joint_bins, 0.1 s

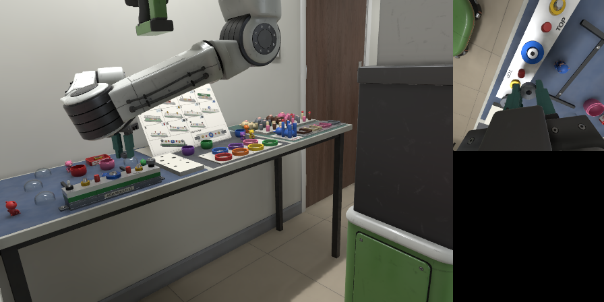R joints -88 71 85 106 -73 -100 -150, 689 233 910, 0 -1 -100, 71 70 0, 27. Torso joints 408. Base. Camera -297 473 1171, 82 -51 -27, -54 -84 -7

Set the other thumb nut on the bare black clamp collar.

122 129 126 120 128 129 124 0 127 128 128 128
